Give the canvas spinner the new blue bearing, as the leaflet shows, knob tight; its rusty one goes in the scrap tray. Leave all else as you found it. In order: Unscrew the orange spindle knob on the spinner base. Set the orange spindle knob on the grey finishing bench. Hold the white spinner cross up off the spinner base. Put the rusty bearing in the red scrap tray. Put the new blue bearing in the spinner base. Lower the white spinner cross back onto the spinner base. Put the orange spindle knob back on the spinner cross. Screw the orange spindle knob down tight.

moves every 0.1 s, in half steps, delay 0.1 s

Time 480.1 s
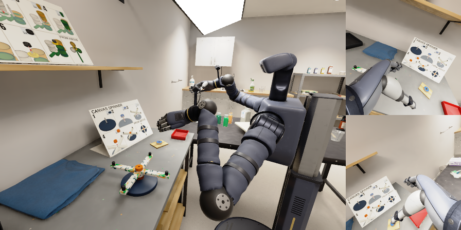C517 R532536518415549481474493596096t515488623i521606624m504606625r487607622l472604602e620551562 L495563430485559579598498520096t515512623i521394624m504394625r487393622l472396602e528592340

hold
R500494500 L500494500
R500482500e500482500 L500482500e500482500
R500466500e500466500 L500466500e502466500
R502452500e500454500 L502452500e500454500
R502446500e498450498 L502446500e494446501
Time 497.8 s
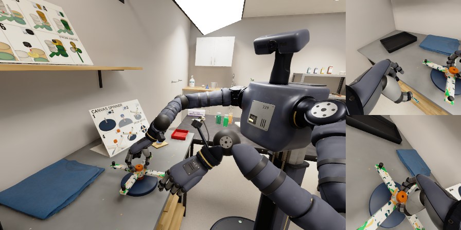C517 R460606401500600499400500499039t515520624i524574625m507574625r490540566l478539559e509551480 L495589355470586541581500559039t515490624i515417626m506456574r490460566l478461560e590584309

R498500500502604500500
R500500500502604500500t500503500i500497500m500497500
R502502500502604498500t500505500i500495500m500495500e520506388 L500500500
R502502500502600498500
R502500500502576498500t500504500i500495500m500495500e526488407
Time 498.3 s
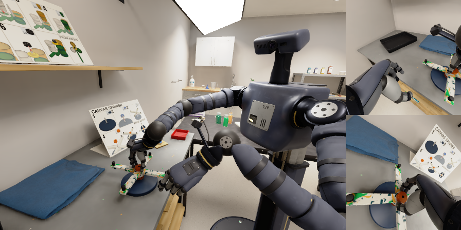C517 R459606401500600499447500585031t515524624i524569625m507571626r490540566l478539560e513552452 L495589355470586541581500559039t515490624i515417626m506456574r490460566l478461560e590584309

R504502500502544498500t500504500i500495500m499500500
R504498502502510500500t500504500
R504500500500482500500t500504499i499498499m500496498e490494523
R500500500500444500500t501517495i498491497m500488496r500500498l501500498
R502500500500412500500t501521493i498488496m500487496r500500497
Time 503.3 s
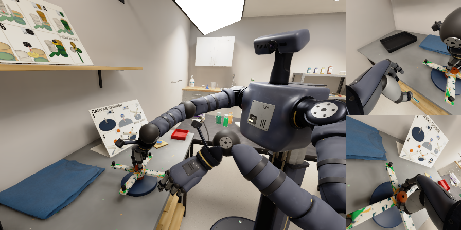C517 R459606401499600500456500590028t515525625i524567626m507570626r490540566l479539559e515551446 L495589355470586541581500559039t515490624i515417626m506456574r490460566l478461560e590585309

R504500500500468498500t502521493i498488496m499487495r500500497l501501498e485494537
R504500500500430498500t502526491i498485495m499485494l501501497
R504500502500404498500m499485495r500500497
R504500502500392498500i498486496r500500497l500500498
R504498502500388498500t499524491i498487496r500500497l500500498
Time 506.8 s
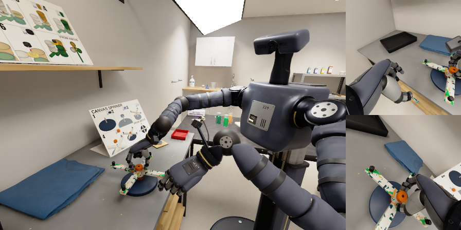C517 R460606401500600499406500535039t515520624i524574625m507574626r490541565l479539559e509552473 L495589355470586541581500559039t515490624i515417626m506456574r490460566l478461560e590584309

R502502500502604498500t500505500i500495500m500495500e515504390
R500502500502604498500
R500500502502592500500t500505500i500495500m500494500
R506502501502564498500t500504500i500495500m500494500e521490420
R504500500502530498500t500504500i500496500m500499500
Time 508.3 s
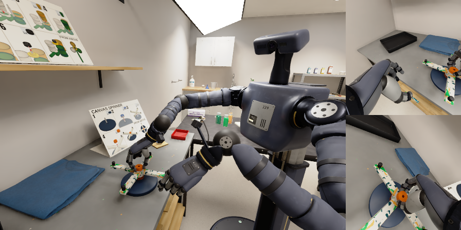C517 R460606402501600501407501464024t516528624i524565625m506568626r490540559l479540554e509549487 L495589355470586541581500559039t515490624i515417626m506456574r490460566l478461560e590584309

R502500502498410500500i499493498l500501498
R500500502498420498500t499513496
R498500502498424498500i499493498m500491497r499501499l500501499
R498500502498426500500i499494498m500492497l500501499
R498500502500426500500r500501499
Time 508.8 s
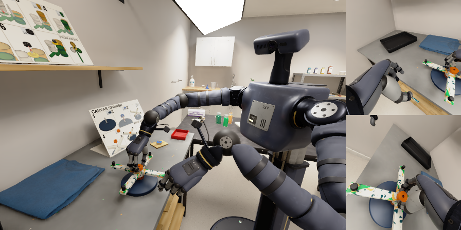C517 R461606402500600501463500407024t515527624i524565625m507568626r490542557l478541551e510551492 L495589355470586541581500559039t515490624i515417626m506456574r490460566l478461560e590584309

R498500502500424498500t500515496m500491497r500501499
R496498502500418498500t500516495i499492498
R496498502500414500500t500518495m499490497
R498498500498424500500t499509498i499496499m499495498
R500498500498448498500t499500500i499500500m500499500
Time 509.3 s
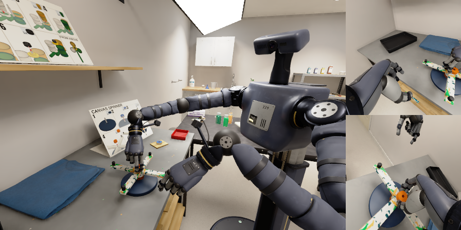C517 R460606402500600499533500406025t516527624i524566625m506568626r490543556l478542551e509554476 L495589355470586541581500559039t515490624i515417626m506456574r490460566l478461560e590584309

R500498500500470498500t499498500i500502500m501502500
Rt499497500i500503500m501503500
Rt499497500i500504500m500504500
R500500500t499495500i500505500m500505500r500499502l500499501
Ri500504500r500497503l501497503
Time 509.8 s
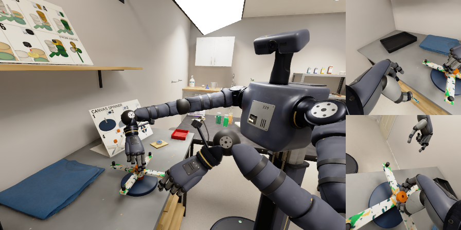C517 R460606402500600500541499409034t516523624i524571625m507572626r490542556l478541551e509553469 L495589355470586541581500559039t515490624i515417626m506456574r490460566l478461560e590584309

Ri500503500r500498506l501498505
R500500500502518502500r500499504l500499503
R500500500502552502500l500500502
R502500502500576500500r500500502l500500502
R502500502498582500500e506496588
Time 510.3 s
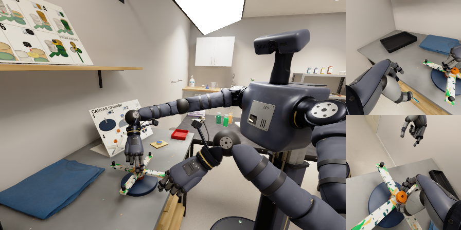C517 R460606402500600501502501400039t515520624i524573625m507574626r490540562l478539557e510555482 L495589355470586541581500559039t515490624i515417626m506456574r490460566l478461560e590584309

R502500500498580500500r500500502
R502498498498578500500r500500502l501500502
R502498498498576500500r500500502
R502500498500576500500r500500502
R500500500500578500500l500500501
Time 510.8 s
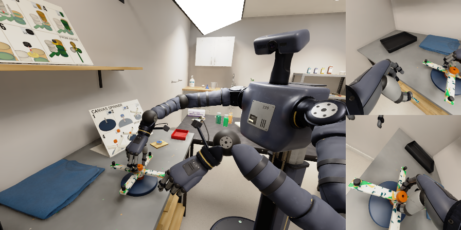C517 R460606402500600501441501419039t515520624i524573625m507574626r490540565l479539559e510550493 L495589355470586541581500559039t515490624i515417626m506456574r490460566l478461560e590584309

R500500498500580500500r500500501
R500498496500586500500
R500500496500594500500
R500500498500600500500
R498500500500604500500
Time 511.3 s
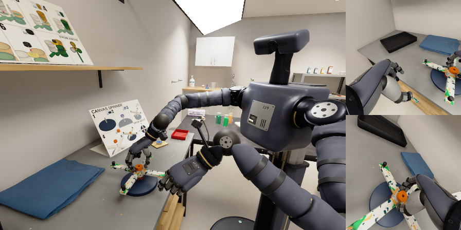C517 R461606402500600500401500488039t515520624i524573625m507574626r490540566l479539559e509551483 L495589355470586541581500559039t515490624i515417626m506456574r490460566l478461560e590584309

R498500500502604500500
R500500498502602500500e507506395
R500500498502602500500t500505500i500495500m499494499
R500500500502604498500
R504504502502592498500i500495500m500494500e527498395
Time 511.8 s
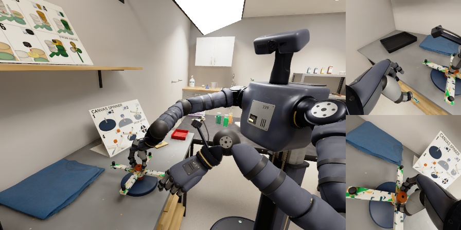C517 R459605401499600499432500574032t515523624i524570625m506570625r490540566l479539559e512553456 L495589355470586541581500559039t515490624i515417626m506456574r490460566l478461560e590584309

R504502500502564498500t500504500i500495500m500501500
R502500500502532498500t500504500m500501500e514482459
R502500502500500498500i500501500
R502498502500466500500t500510497i499494498m500492498r500500499l500500499
R502500502500430500500t502524492i498487496m500486495r500500497l501500497
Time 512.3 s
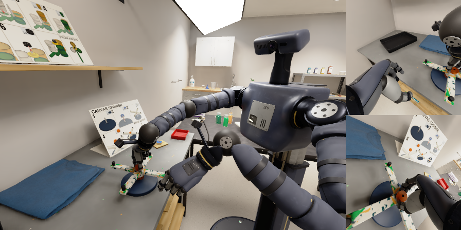C517 R460606401500600500441500581026t516528624i524568625m506569625r490540565l478539559e513551450 L495589355470586541581500559039t515490624i515417626m506456574r490460566l478461560e590584309

R502500502500404500500t502531488i498482495m499483494e471492603
R502500502500392500500t502526491i498486496m499486495r500500497l501501497
R502500502500388498500t502528490i498485496m499485495r500500497l501500497
R502500502500388498500t501526491i498487496m500487496l500500498
R502500502498388500500t501523492i498488496m500488496r500500497l500500498
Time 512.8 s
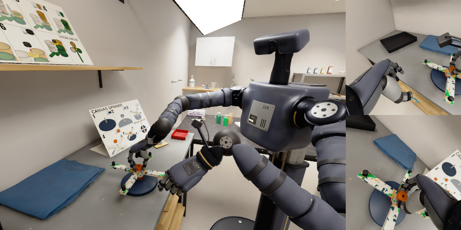C517 R460606401500600501400500505023t516528624i524566625m505567625r490540561l479539555e508549478 L495589355470586541581500559039t515490624i515417626m506456574r490460566l478461560e590584309

R502500502498392498500t500520493i498490497m501490496l500500498
R502500502498398498500t500517495i499492498m500491497r500501497l500501498
R500500502498408500500t499515496m500492497l500501498e506496542
R500500502498418500500t500514496i499492498r500501498
R500500502498424500500r500501499l500501499
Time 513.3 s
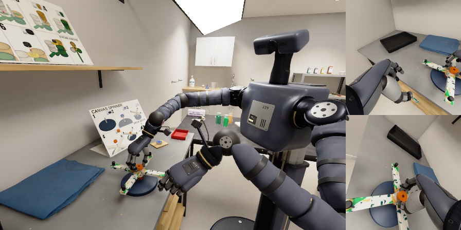C517 R461606402500600501440500420024t515528624i524566625m506568625r490541557l479540552e510549493 L495589355470586541581500559039t515490624i515417626m506456574r490460566l478461560e590584309

R498500502500426498500t500513496i499493498
R498500502500426498500t500514496r499501499l500501499
R498500502500424500500t500515496i499492498r499501499
R498500502500418500500t501518495i498491498m500491497
R496500500500414500500t501519494r500501499
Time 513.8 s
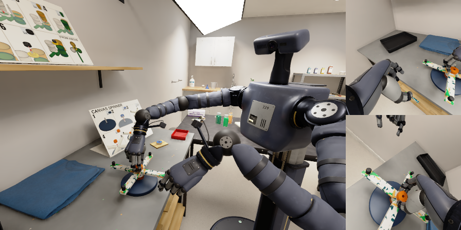C517 R460606402500600501507501400024t515528624i524566625m506568625r490542556l478542551e510554485 L495589355470586541581500559039t515490624i515417626m506456574r490460566l478461560e590584309

R498500500498424500500t500509498i499495499m500495499
R500500500498446500500t499500500i501500500m499500500r500499500
R500500498500490500500t499498500i501502500m500502500r500499501
R500500500502542500500t499498500i500503500m500503500e499498554
R500500502502576500500t499498500i500504500m500505500
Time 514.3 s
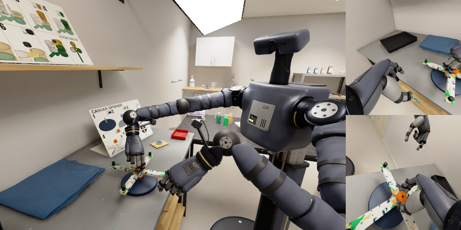C517 R460606402500600501516501401030t515524624i524568625m506570625r490542556l478542551e509554478 L495589355470586541581500559039t515490624i515417626m506456574r490460566l478461560e590584309

R502500502500584500500t500496500i500506500m500504500r500499502l500499501
R502500498498580500500l500499503
R502498496500576502500i499503500m501501500r500499506l501497504
R502498498500574500500r500500504l501499505
R500498498498574500500r500500503
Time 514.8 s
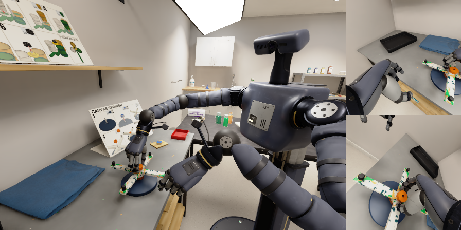C517 R461606402500600501447501415038t515520624i524574625m506573625r490540562l479539556e510549493 L495589355470586541581500559039t515490624i515417626m506456574r490460566l478461560e590584309

R500500500498578500500r500500502l501500503
R500500498500580500500r500499503l500500502
R500500498500584500500r500500502l500500502
R500498496500594500500r500500502l500500502
R500500496502600500500
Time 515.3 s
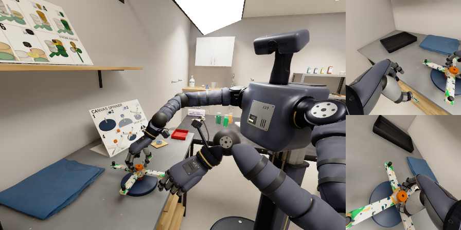C517 R461606402500600499405500469038t515520624i523574625m506573625r490540565l479539559e509549487 L495589355470586541581500559039t515490624i515417626m506456574r490460566l478461560e590584309

R498500498502602500500r500500501e494502410
R498500500502604500500
R498500500502604500500
R500500500502604500500t500505500i500495500m500495500
R502502500502604498500e524506385
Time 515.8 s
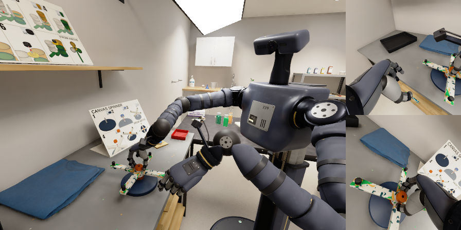C517 R460605402499600499420500559037t515521624i523573626m506573625r490540566l479539560e510551462 L495589355470586541581500559039t515490624i515417626m506456574r490460566l478461560e590585309

R504502500502592498500t500505500i500495500m500495500
R504500500502564498500t500504500i500495500m499500500e523486420
R504500500502530498500t500503499i500498499m500498499
R502498500500500500500t501518495i499491498m500491497r500500498l500500498
R502500502500468500500t503525491i498487496m500486495r500500497l501500497
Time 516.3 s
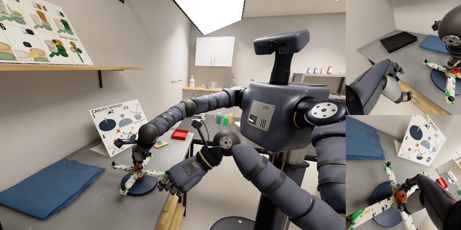C517 R460606401500600500455500589027t515527624i524568625m506570625r490540565l479539559e514550446 L495589355470586541581500559039t515490624i515417626m506456574r490460566l478461560e590585309

R500498502500430500500t502523492e473492581
R502498502500402500500t502522493i498487496r500500497l501501497
R502500502500392498500r500500497
R502498502500388498500t502525492i498486496m499487495l500500498
R502498502498386500500t502526491m499486495r500500497l500500498
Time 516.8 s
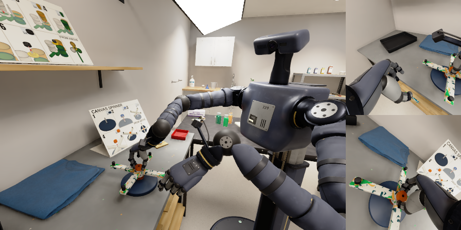C517 R460606402500600501401500515025t516528624i523567625m506568625r490540560l479540555e508548472 L495589355470586541581500559039t515490624i515417626m506456574r490460566l478461560e590584309

R502500502498388500500l500500498
R502500502500392498500t501525491m500487495r500501497l500501498e505490580
R500498502500398498500t501524492m500488496l500501498
R500500502498410500500t501523493
R500500502498420500500t501522493i499487497r500501499l500501499
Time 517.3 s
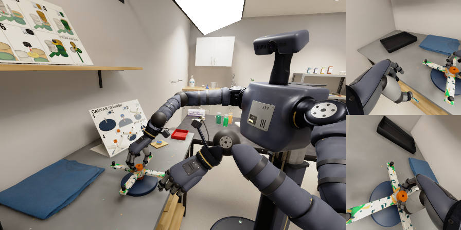C517 R461606402500600501423501436025t515527624i523567625m505568625r490541557l479541552e509547492 L495589355470586541581500559039t515490624i515417626m506456574r490460566l478461560e590585309

R500498502498426500500t501521493i499488497m501489496l500501499
R498500502498428498500t501520494i499489497m501490496r499501499
R498500500500428498500t501519495i499490497r499501499
R500500500500426500500t500517495m500491497r499502499
R500498500498420500500i499491498
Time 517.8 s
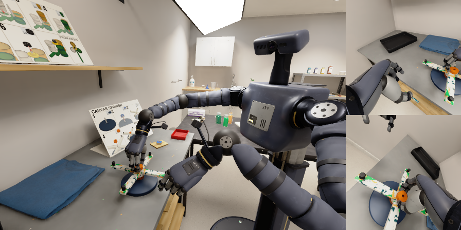C517 R460605402500600501488501401025t515527624i524567625m506568625r490543556l478542551e510552489 L495589355470586541581500559039t515490624i515417626m506456574r490460566l478461560e590585309

R498500500500414500500
R498500500500420500500t500511498i499495499m500495499
R500498500498442500500t500502500i500499500m500499500r500499500
R502500500498466500500t500499500i500501500m500501500
R502500500500484502500t500498500i500503500m500503500
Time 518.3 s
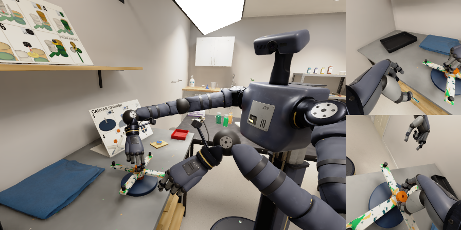C517 R460605402501600499540499408029t515524625i524567626m506569625r490542556l478542551e509553471 L495589355470586541581500559039t515490624i515417626m506456574r490460566l478461560e590585309

Rt500498500i500504500m500504500
Rt500495500i500506500m500505500r500500501l500499501
Rm500503500r500499502
R498500500t500497500r500499506l501498505
R498500500502504500500r500499504l501499503
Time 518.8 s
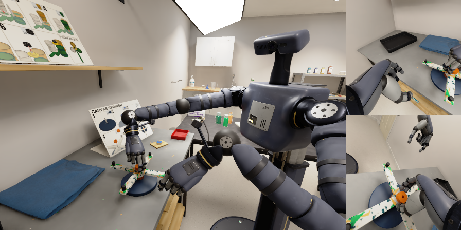C517 R460605402500600500541500409039t515519625i524574626m506574625r490541560l478540554e509553470 L495589355470586541581500559039t515490624i515417626m506456574r490460566l478461560e590585309

R498500500502530500500l501498504
R500500500500564500500t500501500r500498503l500499504
R502500504500582500500r500498503e505500600
R502498504498582500500r500499503
R502498500498580502500l501500501
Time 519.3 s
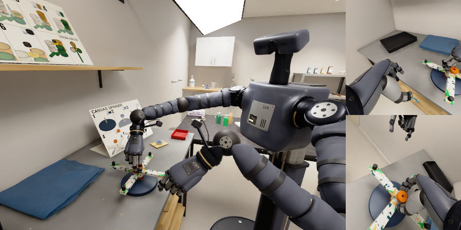C517 R460605403500600501488501401039t515520625i524574626m506574625r490539564l478539559e510553487 L495589355470586541581500559039t515490624i515417626m506456574r490460566l478461560e590584309

R504500496498576500500r500501501l501500501
R502498496498574500500r500501501
R500500498500574500500r500501501
R500500500500578500500
R502500498500580500500r500500501
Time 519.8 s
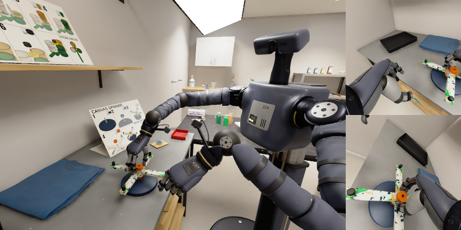C517 R461606402500600500422500437039t515520625i524574626m506574625r490540566l479539560e510548492 L495589355470586541581500559039t515490624i515417626m506456574r490460566l478461560e590584309

R500500498500588500500
R498500498500596500500
R498498498500602500500e493504424
R500500498502604500500
R500500498502604500500
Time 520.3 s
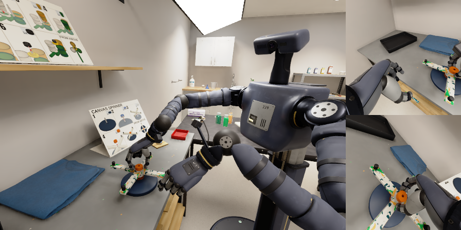C517 R460605402500600499402500522039t515520625i524574626m506574625r490540566l479539560e508549477 L495589355470586541581500559039t515490624i515417626m506456574r490460566l478461560e590584309

R500502498502602500500t500502500i499498500m500499500e509506395
R500500500502602498500t500506500i499494500m500495500
R500498500502604498500
R504502500502584498500t500505500i500494500m500495500e527496399
R504502500502554500500t500501500i500499500m500499500
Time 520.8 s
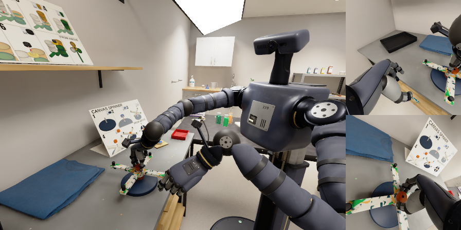C517 R459605401499600500452500588029t514525625i524568626m507571626r490540566l479539560e513551449 L495589355470586541581500559039t515490624i515417626m506456574r490460566l478461560e590584309

R504500502500522500500t502514496i499493498m499492497r500501498l500501499
R504502502500492498500t503525491i498488496m499487495r500500497l501500497e495494508
R502502502500456498500t503528490i498485495m499485494r500500497l501500497e480492552
R502500500500420498500t502526491r500500497l501500497
R504500502500398498500t501526491i498485496m500485495r500500497l501500497
